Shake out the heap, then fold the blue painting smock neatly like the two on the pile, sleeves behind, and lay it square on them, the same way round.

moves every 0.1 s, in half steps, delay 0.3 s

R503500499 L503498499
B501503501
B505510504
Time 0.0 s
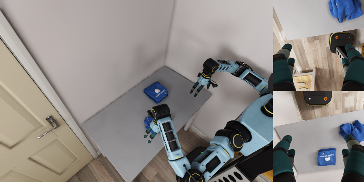C550 R613702423500600500417500445112t519434631i519566631m481566631r481434631e680677447 L529703343500600500583500555112t519566631i519434631m481434631r481566631e558681280

B511520508
R496500499 B516530512
B520539516
B523546519
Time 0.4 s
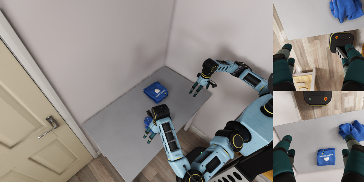C550 R610702422500600500417500444112t519434631i519566631m481566631r481434631e677677446 L527703341500600500583500556112t519566631i519434631m481434631r481566631e556681279

B526552521
B528556522
B529558523
B528557523
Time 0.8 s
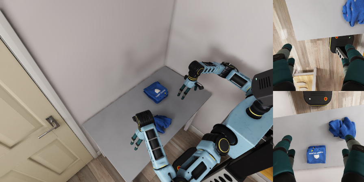C550 R586703417500600500420500440112t519434631i519566631m481566631r481434631e655677445 L507703332500600500580500560112t519566631i519434631m481434631r481566631e541681272

B527555522
B526551521
B523546519
B519539515
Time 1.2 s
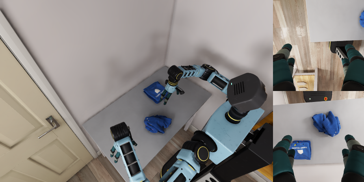C550 R553703407501600500424501435112t519434631i519566631m481566631r481434631e621677440 L480704317501600500576500565112t519566631i519434631m481434631r481566631e519681259

B515530512
B511520508
B505510504
hold
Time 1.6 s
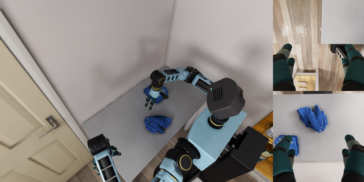C550 R529703398501600500428501431112t519434631i519566631m481566631r481434631e594677434 L461704304501600500572500569112t519566631i519434631m481434631r481566631e502681248

R508498501
hold
hold
hold
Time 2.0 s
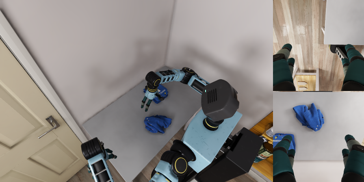C550 R525703396500600500428500430112t519434631i519566631m481566631r481434631e586677432 L458703301500600500572500570112t519566631i519434631m481434631r481566631e497681245

hold
hold
hold
R506502500t500508500i500492500m500492500r500508500
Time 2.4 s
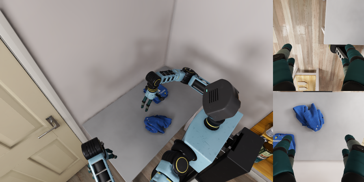C550 R524703396501600500428501430112t519434631i519566631m481566631r481434631e586676432 L457704301501600500572500570112t519566631i519434631m481434631r481566631e497681245

R506508500500498500500t500512500i500488500m500488500r500512500e507494505
R510518501500494500500t500511500i500489500m500489500r500511500e517490512
R516526504500490500500t500511499i500489499m500489499r500511499e524486517
R524536504500488500500t500511500i500489500m500489500r500511500e527486518
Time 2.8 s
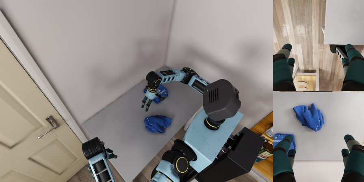C550 R525703396500600500428500430108t519439632i519562632m481562632r481438632e586677432 L458703301500600500572500570112t519566631i519434631m481434631r481566631e497681245

R530546506500484500500t500511500i500489500m500489500r500511500e534490523 Le497502503
R534554506500482500500t500503500i500496500m500496500r500504500e538498524
R536558507500480500500t500510500i500485500m500485500r500515500e538506524
R536562507500480500500t500503500i500496500m500496500r500504500
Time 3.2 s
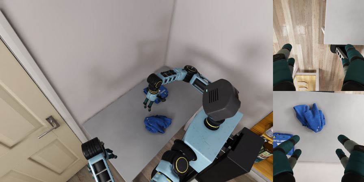C550 R527708396500600501432501426079t519453631i519548631m481548631r481452631e589675434 L458703301500600500572500570112t519566631i519434631m481434631r481566631e497681245

R536562507498480499500t500509499i500487499m500487499r500513499
R536562507498480499500t500498500i500502500m500502500r500498500
R536562507500482500500t500498500
R536560507500482500500i500505500m500505500r500495500
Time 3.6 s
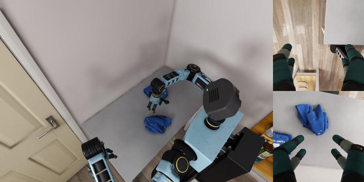C550 R533718398500600501441501419061t519461631i519538632m481538632r481462632e595675438 L458703301500600500572500570112t519566631i519434631m481434631r481566631e497680245

R536562507500480500500
R536560507500480500500
R535560508500480500500
R533560508500480500500
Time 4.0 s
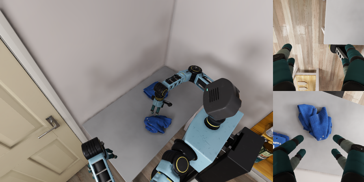C550 R538729399500600500451500413064t519460631i519540631m481540631r481460631e601681441 L458703301500600500572500570112t519566631i519434631m481434631r481566631e498680245

R533556508500482500500
R530550504500484500500
R524540504500488500500
R518528504500492500500
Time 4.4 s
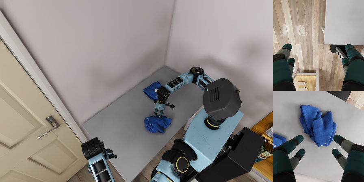C550 R543739400500600500461500408064t519460631i519540631m481540631r481460631e607685442 L458703301500600500572500570112t519566631i519434631m481434631r481566631e498680245

R512518502500494500500
R508510501
hold
hold
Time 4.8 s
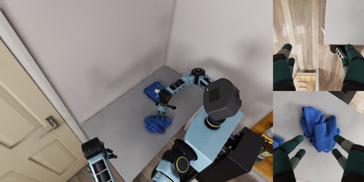C550 R547746401500600500468500405064t519460631i519540631m481540631r481460631e611689443 L458703301500600500572500570112t519566631i519434631m481434631r481566631e498680245

hold
hold
hold
R504498499
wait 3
R504504501t500502500i500497500m500497500r500503500
R502510501t500510499i500485498m500485498r500515498
R502522501t500503500i500496500m500496500r500504500
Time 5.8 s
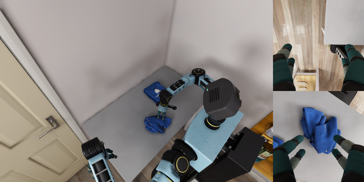C550 R548746401500600500469500405064t519460631i519540631m481540631r481460631e612689443 L458703301500600500572500570112t519566631i519434631m481434631r481566631e497680245

R499532502t500512498i500483497m500483497r500517497
R497542501499498502500t500498500i500503500m500503500r500497500
R497550501
R497554501t500495501i500508501m500508501r500492501
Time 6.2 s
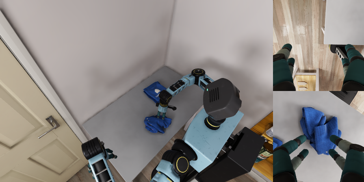C550 R548749401500600500469500405051t519466631i519532631m481532631r481468631e612690443 L458703301500600500572500570112t519566631i519434631m481434631r481566631e498680245

R497554503
R497556501
R497554501
R497556501
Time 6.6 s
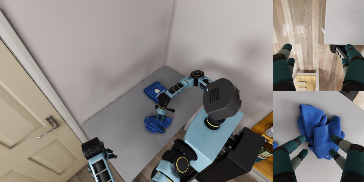C550 R547757401500600500470500405053t519465631i519534631m481534631r481466631e611693442 L458703301500600500572500570112t519566631i519434631m481434631r481566631e497680245

R497554503500498500500
R497550503
R497544501
R500534500
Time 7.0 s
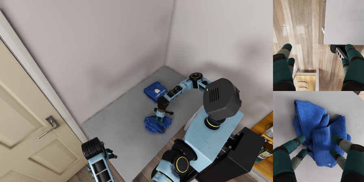C550 R546767402500600500470500405054t519465631i519535631m481535631r481465631e611697441 L458703301500600500572500570112t519566631i519434631m481434631r481566631e498680245

R500522500
R500512500
R502506501
hold
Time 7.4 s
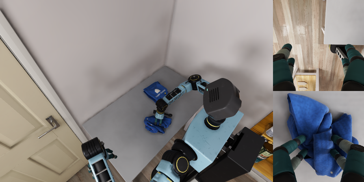C550 R545774402500600500471500404054t519465631i519535631m481535631r481465631e610701439 L458703301500600500572500570112t519566631i519434631m481434631r481566631e498680245

Rt500505500i500495500m500495500r500505500
hold
Rt500505500i500495500r500505500
Rt500505500i500495500m500495500r500505500
Rt500505500i500495500m500495500r500505500
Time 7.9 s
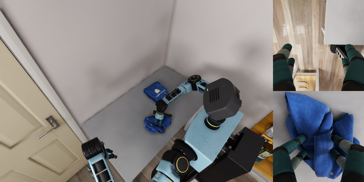C550 R545775402500600500471500404053t519465631i519535631m481535631r481465631e610702439 L458703301500600500572500570112t519566631i519434631m481434631r481566631e497680245

Rt500505500i500495500r500505500
Rt500505500i500495500m500495500r500505500
Rt500505500i500495500m500495500r500505500
Rt500505500i500495500r500505500
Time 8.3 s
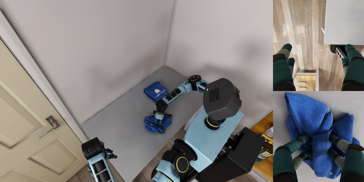C550 R545775402500600500471500404041t519472631i519529631m481529631r481471631e610702439 L458703301500600500572500570112t519566631i519434631m481434631r481566631e497680245

Rt500505500i500495500m500496500r500505500
Rt500505500i500495500m500496500r500505500
Rt500505500i500495500m500496500r500505500
Rt500505500i500495500m500496500r500505500
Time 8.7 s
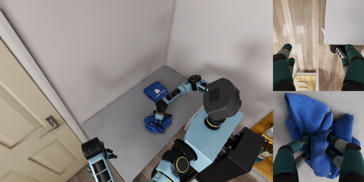C550 R545775402500600500471500404030t519478631i519524631m481525631r481477631e610702439 L458703301500600500572500570112t519566631i519434631m481434631r481566631e497680245

Rt500505500i500495500m500496500r500505500
Rt500505500i500495500m500496500r500505500
Rt500505500i500495500m500496500r500505500
Rt500506500i500494500m500501500r500505500
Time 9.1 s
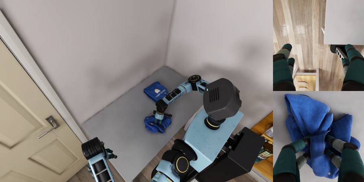C550 R545775402500600500471500404019t519484631i519519631m481521631r481482631e610702439 L458703301500600500572500570112t519566631i519434631m481434631r481566631e497680245

Rt500506500i500494500r500505500
Rt500506499i500494499r500505500
Rt500507499i500492499r500506500
Rt500508499i500496499r500506500
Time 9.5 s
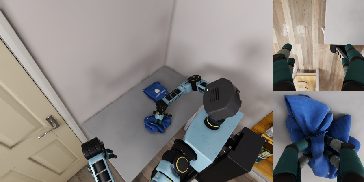C550 R545775402500600500471500404009t519489632i519514632m481518631r481487631e609702439 L458703301500600500572500570112t519566631i519434631m481434631r481566631e497680245

Rt500502499r500506500
Ri500496498r500506499
Rt500503498i500494498
Rt500514495i500482493m500487496r500513493
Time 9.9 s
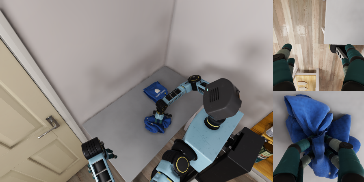C550 R545775402500600500471500404006t519492633i519514633m481520631r481492632e609702439 L458703301500600500572500570112t519566631i519434631m481434631r481566631e497680245

Rt500521490i500471485m500475490r500523485
Rt500526485i500463477m500467483r500530478
hold
hold
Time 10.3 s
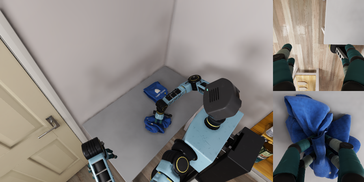C550 R545775402500600500471500404005t518493632i519514633m481519631r481497631e609702439 L458703301500600500572500570112t519566631i519434631m481434631r481566631e497680245

Ri500464477r500528479
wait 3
R503496499 L503496499
R503488499e497484501 L503488499e499488502
R502476501e497472501 L502476501e499476502
R502462501e499458502 L504462501e499460502
R502450501e499450502 L504448499e497452501
R503436499e501444503 L504436499e496446505
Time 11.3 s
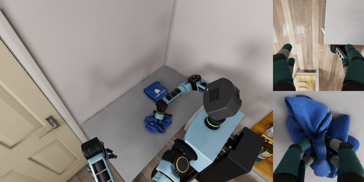C550 R545774402500600500471500404004t518494632i519513632m481518630r481498630e609701439 L457702301500600500572500570112t519566631i519434631m481434631r481566631e497680245

R503434499e501442503 L504434499e497442503
R503438499e502444501 L504438501e497442503
R504444501e500444500 L504444501e499442502
R504444501e500444500 L502442501e497442501
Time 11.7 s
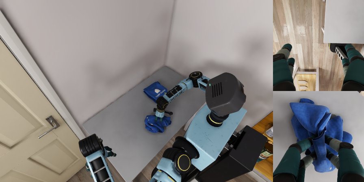C550 R545765402500600500471500404004t518494632i519513632m481518630r481498630e609693439 L457694301500600500572500570112t519566631i519434631m481434631r481566631e497673245

R502446501e500444500 L503444499e499444502
R502442501e500444500 L504440499e499444502
R503442499e500444500 L504442499e499442502
R503442499e500444500 L504442499e499442502
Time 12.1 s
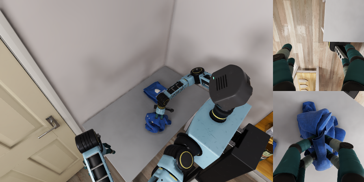C550 R545756402500600500471500404004t518494632i519513632m481518630r481498630e609684439 L457684301500600500572500570112t519566631i519434631m481434631r481566631e497663245

R503444499e500444500 L504446499e500442500
R502444501e500444500 L504444499e499442502
R502442501e500442500 L504442501e497442501
R504442501e500442500 L502440501e497442501
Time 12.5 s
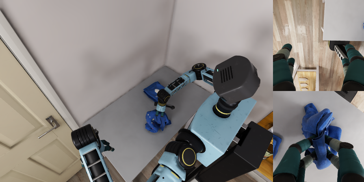C550 R545746402500600500471500404004t518494632i519513632m481518630r481498630e609674439 L457674301500600500572500570112t519566631i519434631m481434631r481566631e497653245

R504442499e500442500 L503440499e497442501
R504446499e500444500 L504444499e500442500
R503454499e498448499 L504454499e503446499
R503466499e499460497 L504468499e503458499
